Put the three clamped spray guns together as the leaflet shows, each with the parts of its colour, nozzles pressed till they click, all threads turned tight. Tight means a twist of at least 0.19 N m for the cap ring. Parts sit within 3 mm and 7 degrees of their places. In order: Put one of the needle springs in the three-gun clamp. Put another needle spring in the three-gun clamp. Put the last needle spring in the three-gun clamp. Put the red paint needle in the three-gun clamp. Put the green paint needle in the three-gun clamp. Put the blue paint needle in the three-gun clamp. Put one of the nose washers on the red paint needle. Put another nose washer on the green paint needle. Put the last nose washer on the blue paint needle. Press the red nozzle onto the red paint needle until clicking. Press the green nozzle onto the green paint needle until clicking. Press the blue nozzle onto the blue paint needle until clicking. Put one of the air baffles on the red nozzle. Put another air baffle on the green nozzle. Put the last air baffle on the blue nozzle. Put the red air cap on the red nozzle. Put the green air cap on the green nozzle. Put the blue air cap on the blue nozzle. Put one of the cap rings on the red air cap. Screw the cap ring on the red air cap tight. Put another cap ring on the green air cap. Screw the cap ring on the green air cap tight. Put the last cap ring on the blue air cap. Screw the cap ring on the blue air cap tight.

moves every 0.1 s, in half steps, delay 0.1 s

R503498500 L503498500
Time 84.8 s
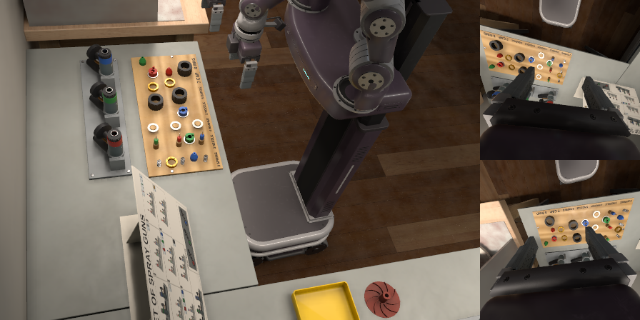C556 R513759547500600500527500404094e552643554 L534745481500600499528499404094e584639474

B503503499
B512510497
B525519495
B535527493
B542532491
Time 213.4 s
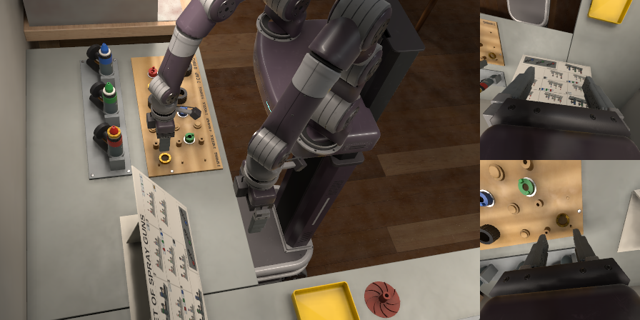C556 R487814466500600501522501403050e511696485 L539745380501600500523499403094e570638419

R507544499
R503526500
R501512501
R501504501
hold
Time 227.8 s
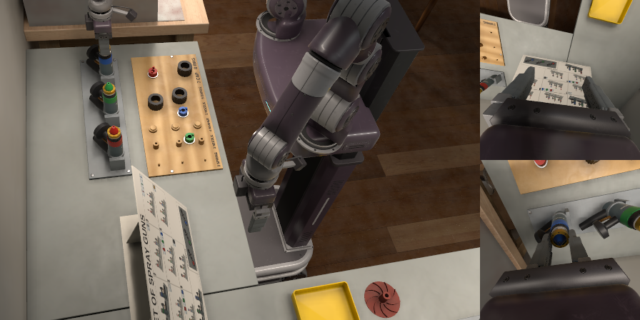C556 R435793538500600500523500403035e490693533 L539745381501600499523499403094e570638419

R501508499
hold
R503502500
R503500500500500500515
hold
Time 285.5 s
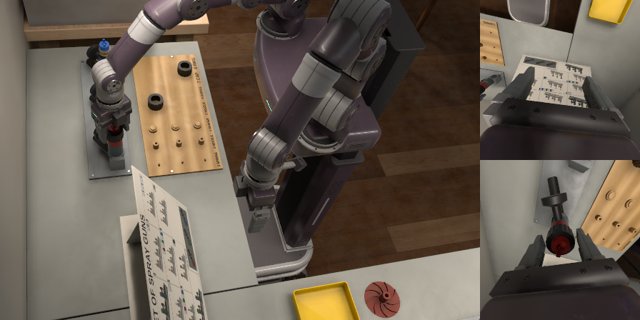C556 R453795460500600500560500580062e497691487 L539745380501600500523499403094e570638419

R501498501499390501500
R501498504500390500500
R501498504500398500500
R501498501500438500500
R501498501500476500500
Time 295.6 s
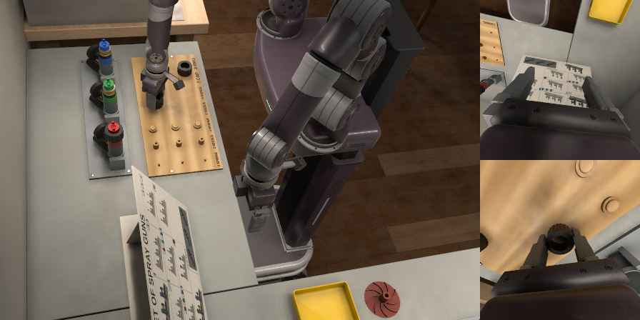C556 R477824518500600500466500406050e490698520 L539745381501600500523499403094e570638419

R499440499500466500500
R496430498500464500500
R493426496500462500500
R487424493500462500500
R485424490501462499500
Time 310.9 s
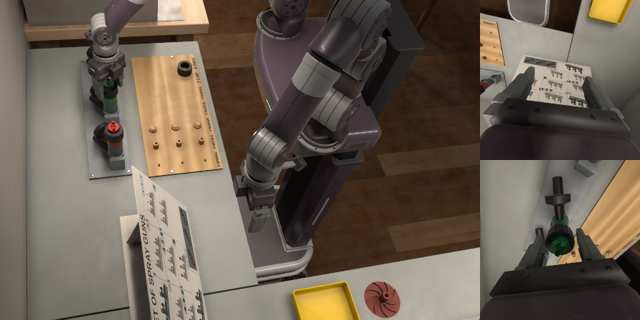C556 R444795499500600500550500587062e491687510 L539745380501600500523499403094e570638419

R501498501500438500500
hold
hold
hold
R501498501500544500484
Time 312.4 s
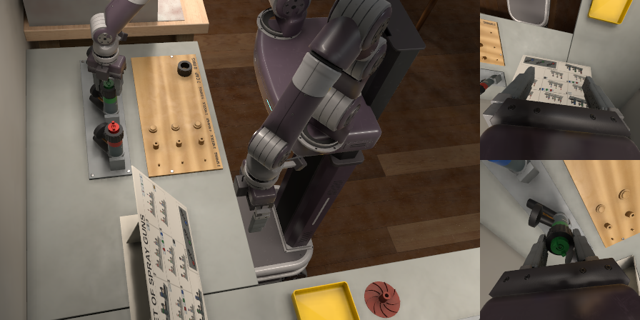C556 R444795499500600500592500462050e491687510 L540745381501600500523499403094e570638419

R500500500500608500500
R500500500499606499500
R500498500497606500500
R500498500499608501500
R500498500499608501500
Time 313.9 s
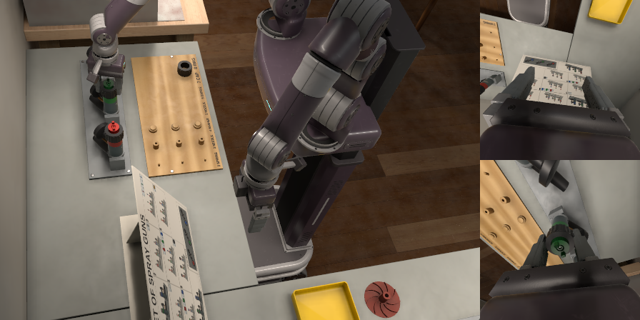C556 R444795499500600500403500525050e491687510 L539745380501600500523499403094e570638419

R501498501500608500500
R501498501500602500500
R501498501500562500500
R501498501500522500500
hold
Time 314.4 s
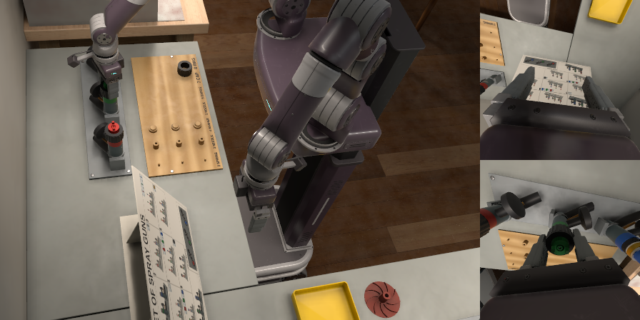C556 R444795499500600500449500586050e491687510 L539745380501600500523499403094e570638419

hold
R501498501500456500512
R501498501501410501500
R501498501500392500500
R503498500500390500500
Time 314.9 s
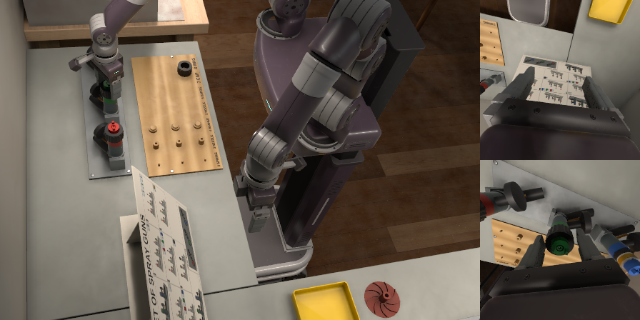C556 R444795499500600500418499558062e491687510 L539745381501600500523499403094e570638419

R503500503500390500500
R501500501500392500500
R501498501500392500500
R501498501500392500500
R501498501500390500500
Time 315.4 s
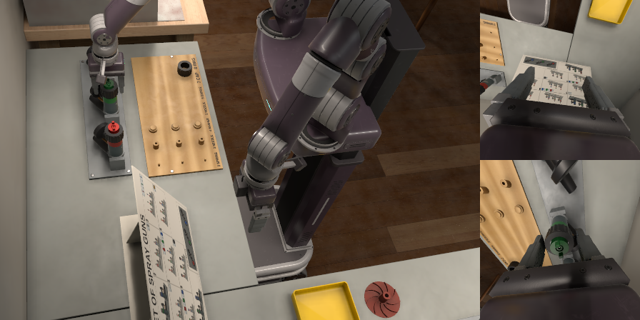C556 R444795499500600500408500461062e491687510 L539745380501600500523499403094e570638419

R503498500500392500500
R503498500500392500500
R501498501500392500500
R501498501500392500500
R501498501500390500500
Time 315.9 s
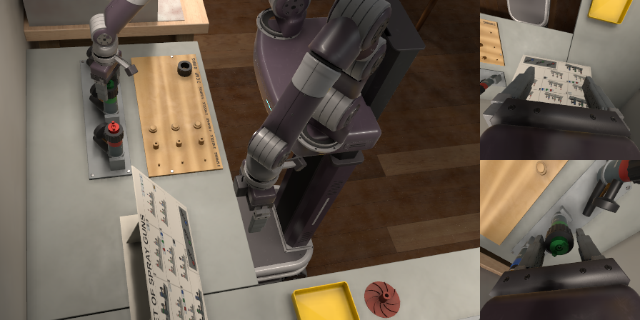C556 R444795499500600500484500401062e491687510 L539745380501600500523499403094e570638419

R501498501500390500500
R501498501500392500500
R503498500500390500500
R503500500500392500500
R501500501501392501500
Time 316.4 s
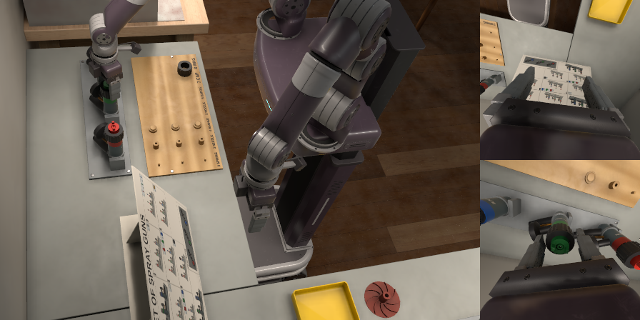C556 R444795499500600500576500435062e491688510 L539745380501600500523499403094e570638419

R501498501500392503500
R501496501499390501500
R503498503500390500500
R503500503500390500500
R504500502501390501500
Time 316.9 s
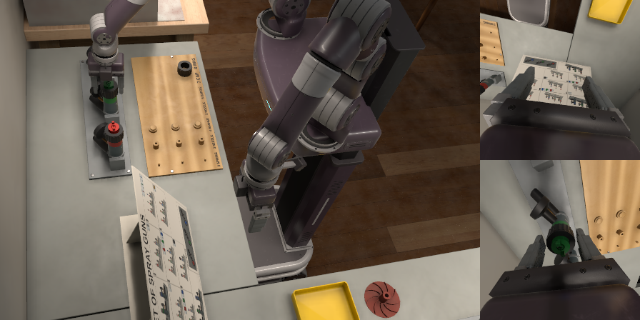C556 R444795499500600500595500530062e491688510 L539745381501600500523499403094e570638419

R503498500501392501500
R503498500500390500500
R501498501500392500500
R501498501500398500500
R501498501500436500500
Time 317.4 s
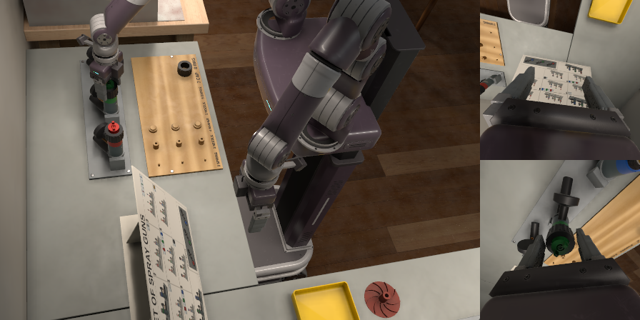C556 R444795499500600500525500597062e491688510 L539745380501600500523499403094e570638419

hold
hold
R501498501499500501500
hold
hold
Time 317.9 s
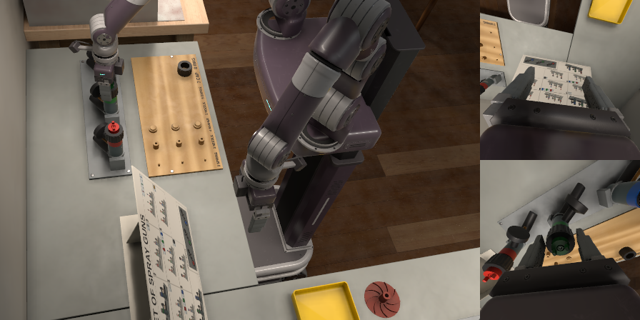C556 R444795499500600500506500600062e491687510 L539745380501600500523499403094e570638419

R501498501500544500484
R501498501500590500500
R503498500500606500500
R503498500500608500500
R503498500500608500495
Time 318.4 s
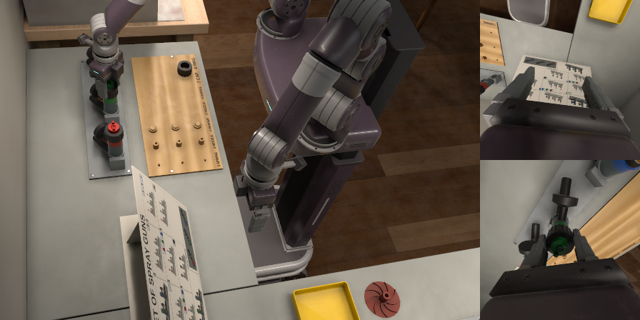C556 R444795499499600500563500578049e491687510 L539745381501600500523499403094e570638419

R501498499499606499500e493498498 Le499502499
R501498499499606499500
R501498499499608499500
R501498499499608499500
R501498499499608499500
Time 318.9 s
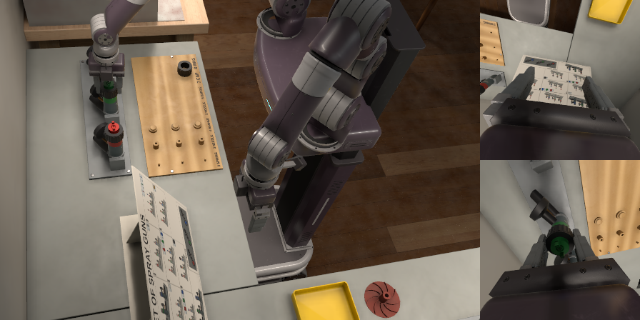C556 R444795499500600501599501489049e491687510 L539745381501600499523499403094e570638419

R500498500497606500500
R499498499497606500500
R499498499497608500500
R499498499497608500500
R499498499497608500500
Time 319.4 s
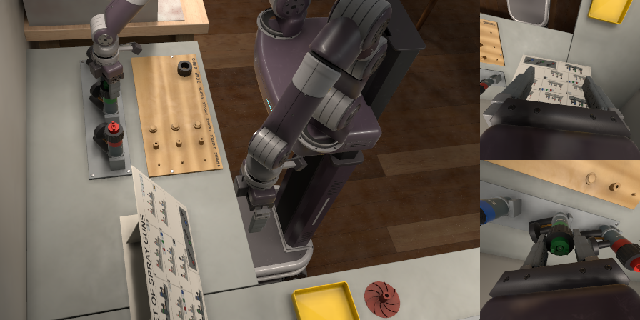C556 R444795499500600501545501411049e491687510 L540745381501600500523499403094e570638419

R499498499497606500500
R499498501499606501500
R499498501499608501500
R499498501499608501500
R499498501499608501500
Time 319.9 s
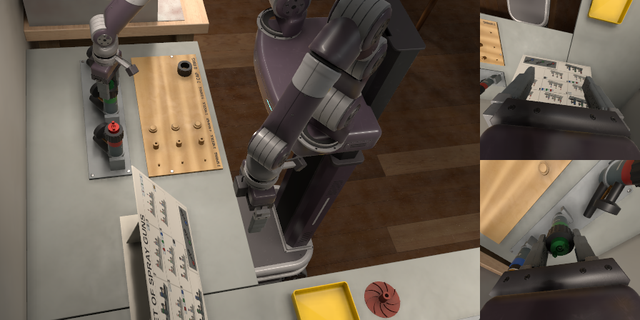C556 R444796499501600501450501414049e490687510 L539745380501600500523499403094e570638419

R499498501499608501500
R499498501499608501500
R499498501499608501500
R500498503500608503500
R500498503500606503500
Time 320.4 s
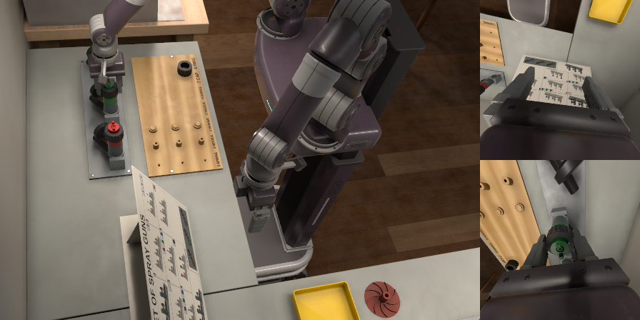C556 R444796499501600500400501496049e490687510 L539745380501600500523499403094e570638419

R500498503500602503500
R501498501500588503500
R501498501500572500500
R501498501500562500500
R501498501500556500500
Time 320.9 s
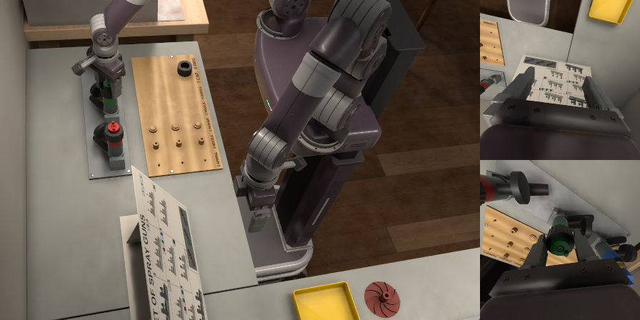C556 R444796499500600500427500568050e491687510 L539745381501600500523499403094e570638419

R500498500500536500500
hold
hold
R501498501
R501498501500504500515
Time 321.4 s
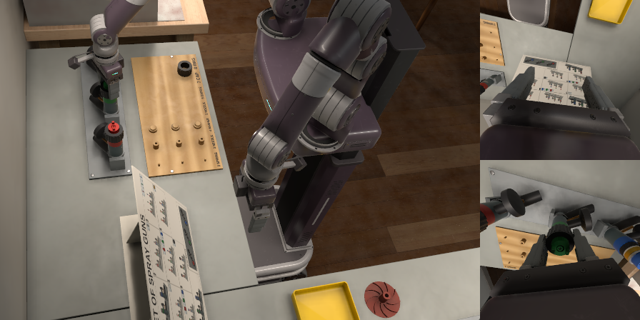C556 R444796499500600500441500581050e491687510 L539745381501600500523499403094e570638419

hold
hold
hold
hold
hold
R501482501499490501500
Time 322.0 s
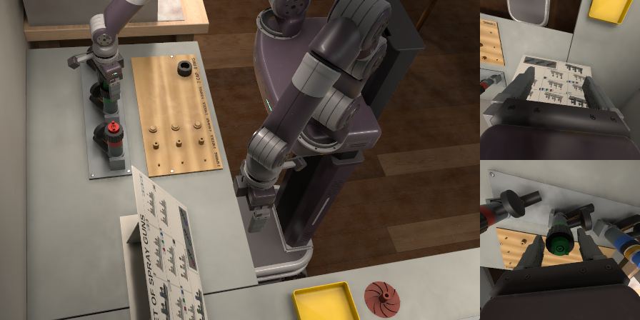C556 R444796499500600500443500582065e491687510 L539745381501600500523499403094e570638419

R503464503499480501500
R508440506500472500500
R517426515501466499500
R533430535500464500500
R552450555500464500500
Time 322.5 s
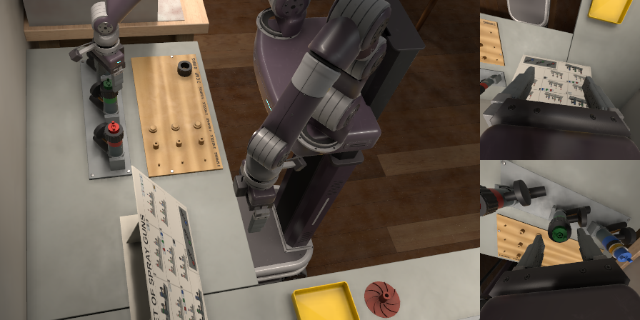C556 R446783501499600500426500567065e496674513 L539745380501600500523499403094e570638419

R566476573500464500500
R571496578501464499500
R573512580501464499500
R573524580501464499500
R571534578501466499500
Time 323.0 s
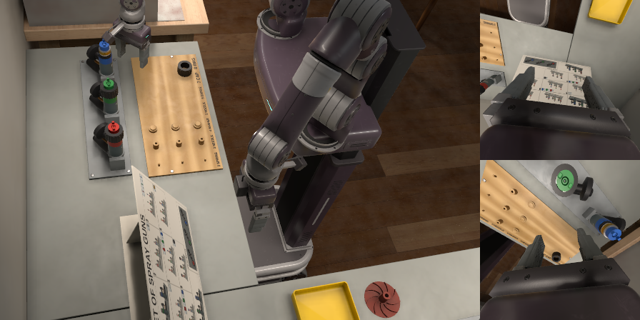C556 R463780520499600500408499539065e504664524 L539745381501600500523499403094e570638419

R570538577501464499500
R570542577501464499500
R569548575501464499500
R567554571501464499500
R565558568501464501500
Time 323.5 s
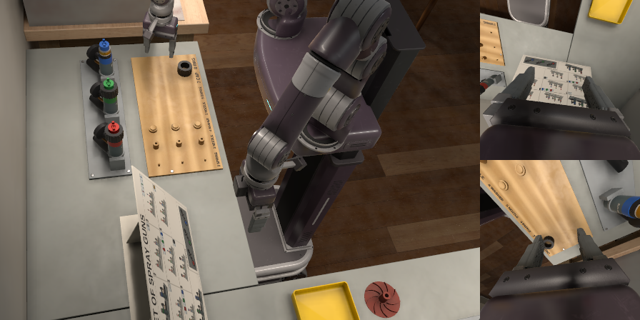C556 R481791540500600499400500506065e504669538 L539745381501600500523499403094e570638419

R560562567501466501500
R558568564503466500500
R551572557503464500500e507566554 Le500498500
R543574545500464500500e501570548
R526564528500464500500e495560538
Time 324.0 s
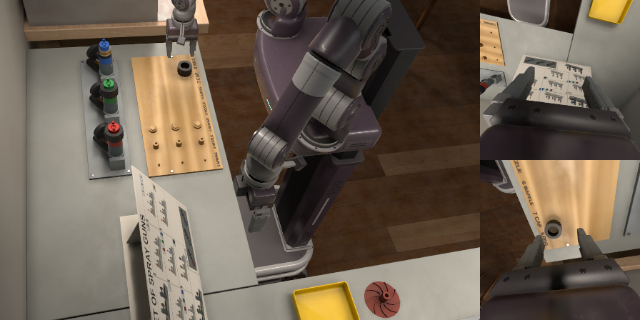C556 R496809556500600500403500474065e503684554 L539744381501600500523499403094e570638419

R512550516500466500500e492550521 Le501502501
R504530507501476501500e493532507
R501516501501488501500e494518500
hold
hold
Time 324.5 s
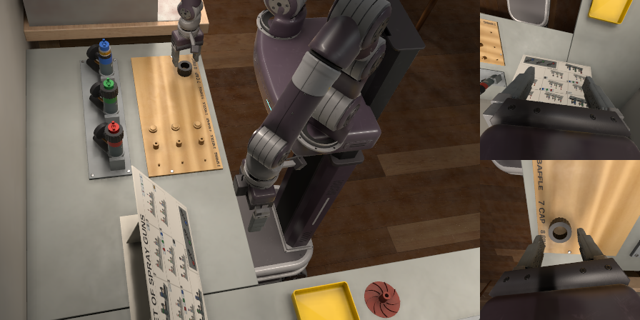C556 R498819558500600500411500454065e502692557 L539745381501600499523499403094e570638419

R503498500500500500500
hold
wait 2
R501500499
R500500497
hold
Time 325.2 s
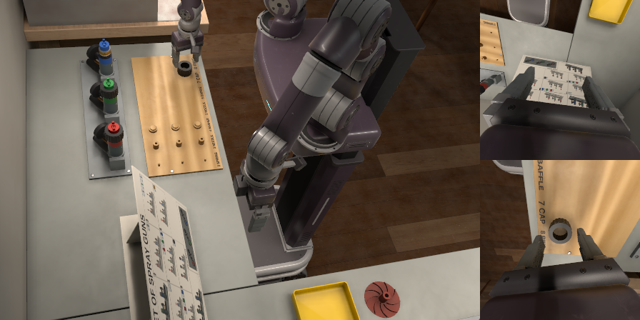C556 R498819558500600500411500454065e502692557 L539744381501600499523499403094e570638419

hold
R503498500
hold
R503504500
R501516501
R501526501
R501530501
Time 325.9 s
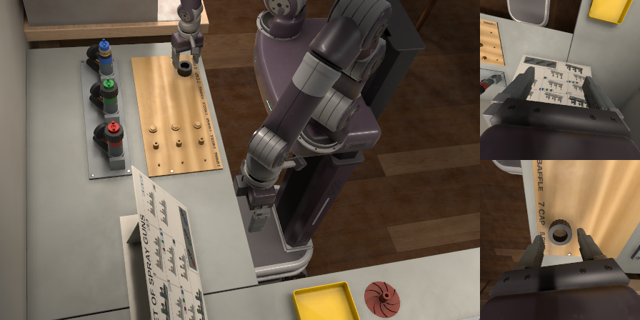C556 R498822558500600500411500454065e501695557 L539745381501600499523499403094e570638419

R501528501
R503522500
R500512500
R500504500
hold
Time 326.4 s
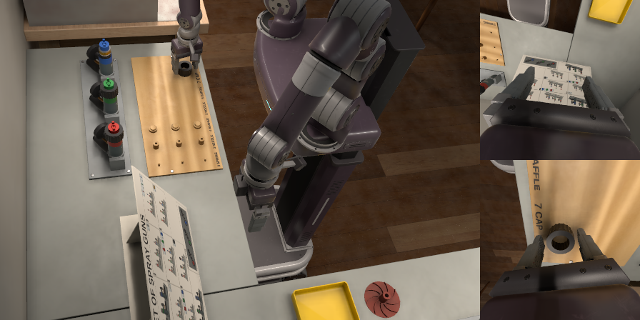C556 R498828559500600500411500454065e500700558 L539744381501600499523499403094e570638419

R503500500
R503500500500500500479
hold
hold
hold
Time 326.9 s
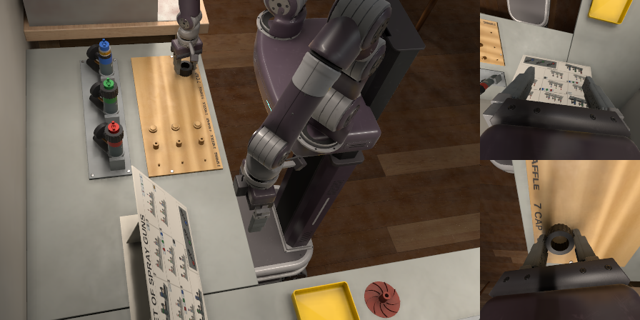C556 R498828558500600500411500454050e500701558 L539744381501600499523499403094e570638419

hold
R501498499500500500493
hold
R500498500500500500504
hold
R503498500
R503498500
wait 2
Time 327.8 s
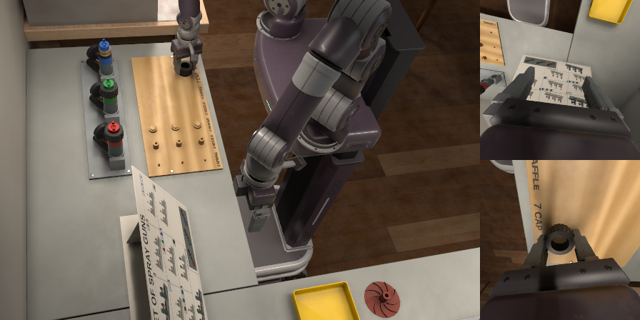C556 R498828559500600500411500454050e500701558 L539744381501600499523499403094e570638419

R501488499500496500500
R501474499500492500500
R499456499500482500500
R493440496500470500500
R485428493500466500500e502432484 Le500498500
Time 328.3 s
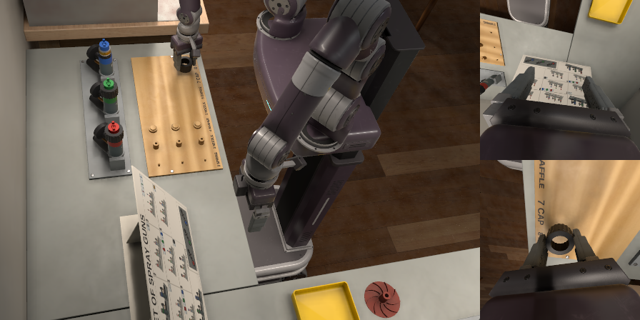C556 R497820558500600500418500442050e502692556 L539744381501600499523499403094e570638419

R475422491500464500500e498426483 Le501498501
R466422488500464500500e495428477 Le500502500
R459424486500464500500e501434472
R452428482499462499500
R448434480499462499500
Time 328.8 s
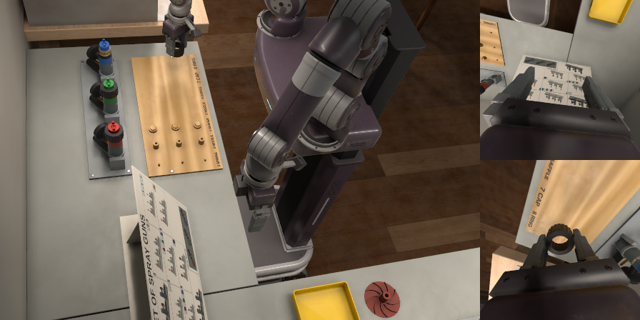C556 R487800555500600500442500418050e502674549 L539744381501600499523499403094e570638419

R441438479500464500500
R438442478500464500500
R437446477500464500500
R431450477499464501500
R428454477499464501500
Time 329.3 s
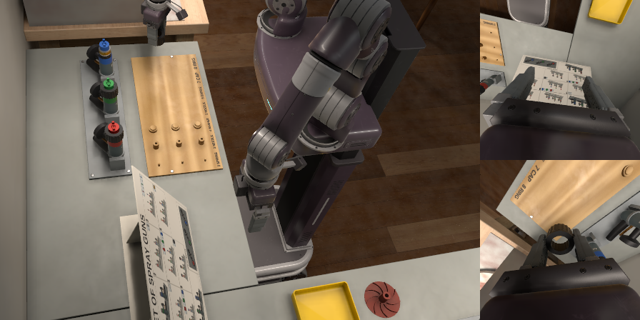C556 R470785549500600500473500404050e503665541 L539745381501600499523499403094e570638419

R427460475500464500500
R426464474500464500500
R426468474499464501500
R423476474499464501500
R423484474499464501500
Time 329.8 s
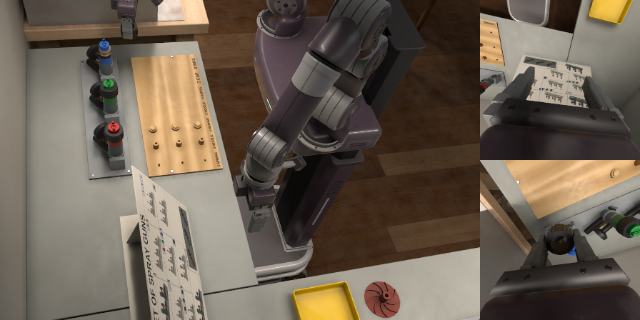C556 R449776542500600500507500400050e497668536 L539745381501600499523499403094e570638419

R428498477500464500500
R440512480501464501500
R461528488500464503500
R480538494500466503500
R496538498500464503500
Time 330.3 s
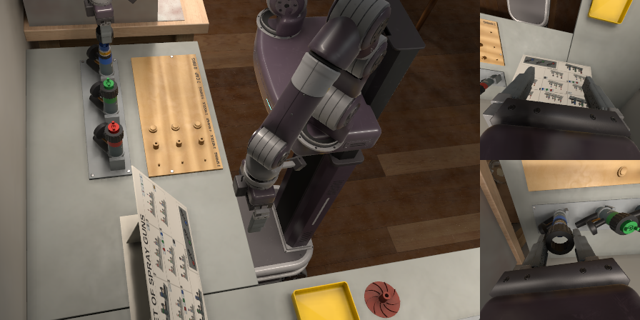C556 R435781538501600500540500408050e490680533 L539745381501600500523499403094e570638419

R501528501499466501500
R504518502500480500500
R503510500500492500500
hold
hold
